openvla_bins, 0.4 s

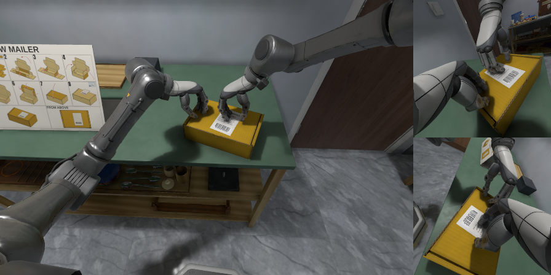R 95 -69 669, 15 76 64, -90 -16 40, 33, tips 15 26 134, 25 75 136, 6 76 136, -11 75 131. L -28 -88 692, 28 68 67, -76 59 -28, 17, tips 16 -34 134, 25 -67 135, 6 -67 135, -12 -68 131. Base. Camera 561, 0 -65 -76

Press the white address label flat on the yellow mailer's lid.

117 147 113 128 128 128 92 128 128 128 128 128 128 128 128 128 128 128 128 128 128 128 128 128 128 44 128 128 128 128 128 128 128 128 128 128 128 128 128 128 128
